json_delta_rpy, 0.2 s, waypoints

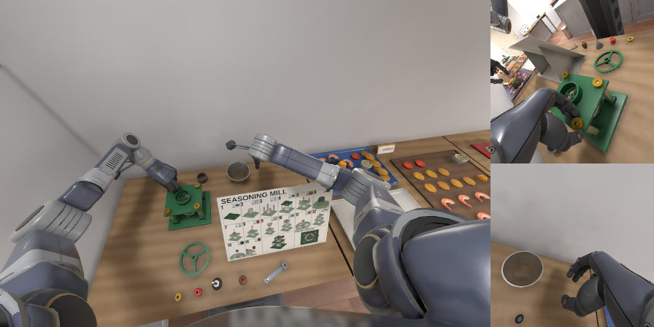R 524 -139 223, 0 0 -100, 93 -36 0, 32, tips 15 23 124, 24 70 125, 6 70 126, -10 40 66, -21 39 59. L 511 249 139, 1 0 -100, 55 84 1, 25, tips 16 -25 125, 23 -66 126, 6 -66 126, -10 -42 56, -22 -42 51. Base. Camera 110 -13 762, 61 -10 -79, -17 -99 0

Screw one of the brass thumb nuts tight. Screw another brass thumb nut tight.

{"right": {"position": {"x": -0.3, "y": 0.0, "z": -0.3}, "thumb": {"thumb_x": 0.1, "thumb_y": -0.2, "thumb_z": 0.0}, "index": {"index_x": 0.5, "index_y": 0.5, "index_z": 0.3}, "middle": {"middle_x": 0.0, "middle_y": -0.1, "middle_z": 0.0}, "ring": {"ring_x": 0.0, "ring_y": 0.0, "ring_z": -0.5}, "little": {"little_x": 0.3, "little_y": 0.1, "little_z": -0.5}}, "left": {"position": {"x": -0.8, "y": 0.3, "z": -1.1}, "rotation": {"roll": 0.0, "pitch": 0.1, "yaw": 18.5}, "grip": 0.34, "thumb": {"thumb_x": -0.4, "thumb_y": 3.1, "thumb_z": 0.0}, "index": {"index_x": 0.3, "index_y": -4.7, "index_z": 0.0}, "middle": {"middle_x": 0.0, "middle_y": -3.0, "middle_z": -0.2}, "ring": {"ring_x": 0.0, "ring_y": 2.6, "ring_z": 4.6}, "little": {"little_x": 0.5, "little_y": 2.1, "little_z": 3.6}}}
